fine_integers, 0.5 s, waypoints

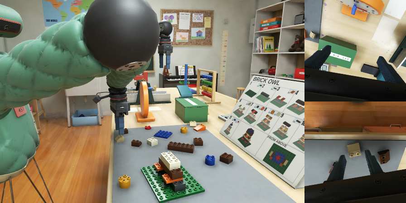R 521 -71 59, 0 1 -100, -15 99 1, 45. L 824 253 294, 0 0 -100, 0 100 0, 110. Camera 445 -894 358, 25 94 -22, 97 -26 -1
52101,-7133,5885,-2341,31316,86,4537,82374,25269,29419,2,-31402,0,11000

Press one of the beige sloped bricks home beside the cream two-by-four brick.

52120,-7351,5863,-2315,31318,84,4537,82371,25227,29429,-12,-31400,5,11000
